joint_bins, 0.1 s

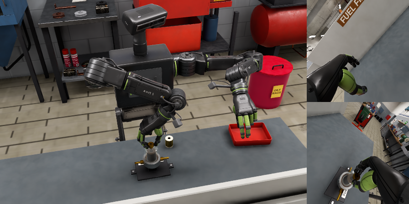R joints 125 -1 -118 88 121 -104 166, 415 -40 152, 0 0 -100, -7 -100 0, 21, tips 15 28 124, 23 64 125, 6 64 125, -10 40 66, -22 39 59. L joints 87 80 -68 127 64 -64 36, 474 311 200, 32 7 -94, -93 23 -30, 72, tips 15 -3 124, 24 -90 126, 6 -90 125, -10 -40 66, -21 -39 60. Torso joints 372. Base. Camera 1215 -175 967, -79 15 -60, 21 98 -4

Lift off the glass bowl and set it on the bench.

128 128 128 128 128 128 128 50 128 126 128 128 126 128 128 130 128 128 128 128 128 128 128 128 128 128 128 128 128 128 191 128 128 128 128 128 128 128 128 128 128 128 128 128 128 128 128 128 128 128
